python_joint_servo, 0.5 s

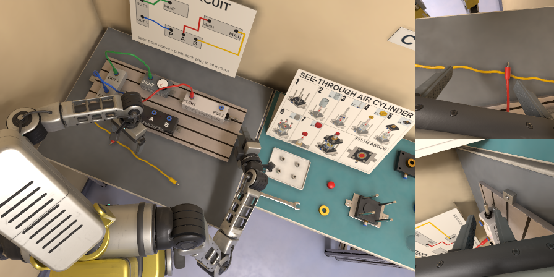R joints -23 13 44 120 -118 57 -115, 373 -442 74, 89 5 -45, -45 20 -87, 33. L joints 82 0 -95 78 -86 100 -145, 366 -27 82, -24 24 -94, 71 71 0, 110. Torso joints 461. Base. Camera 15 -221 1182, 30 -8 -95, -6 -100 6
right.servo_j([-0.396, 0.235, 0.776, 2.101, -2.053, 0.990, -2.002])
right.gripper.move(0.033)
left.servo_j([1.433, -0.008, -1.657, 1.367, -1.494, 1.750, -2.531])
left.gripper.move(0.110)
torso.move(0.461)
base.move(0.000, 0.000, 0.000)

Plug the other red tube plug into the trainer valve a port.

right.servo_j([-0.396, 0.235, 0.776, 2.101, -2.053, 0.990, -2.003])
left.servo_j([1.368, 0.126, -1.711, 1.361, -1.578, 1.651, -2.633])
left.gripper.move(0.028)
